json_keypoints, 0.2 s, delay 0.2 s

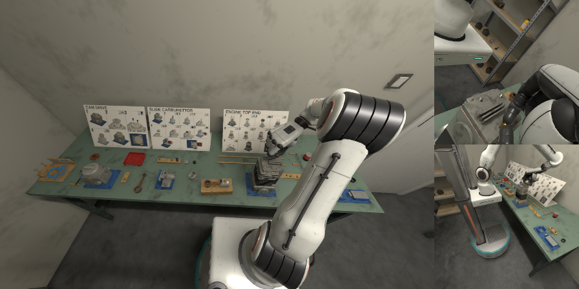R 457 -100 1035, -12 18 -98, -48 85 22, 0, tips 24 53 153, 26 78 156, 9 64 89, -14 61 79, -31 59 72. Base. Head 3 49. Camera 19 160 1634, 65 3 -76, 5 -100 0
{"arm": {"points": [471.6, -121.9, 1151.6, 461.9, -108.7, 1032.4, 452.4, -91.7, 1036.7], "thumb": [24.0, 53.1, 153.4], "index": [26.1, 77.8, 156.4], "middle": [9.1, 63.5, 88.9], "ring": [-14.5, 61.3, 79.5], "little": [-31.3, 59.0, 72.4]}, "base": [0.0, 0.0, 0.000], "head": [0.053, 0.862]}

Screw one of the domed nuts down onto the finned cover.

{"arm": {"points": [471.0, -124.3, 1158.8, 460.9, -109.2, 1039.7, 450.7, -92.5, 1044.4], "thumb": [24.0, 51.9, 153.7], "index": [26.1, 78.6, 156.4], "middle": [9.1, 63.6, 88.8], "ring": [-14.8, 61.8, 79.1], "little": [-30.5, 59.3, 73.2]}, "base": [-0.1, 0.0, 0.000]}
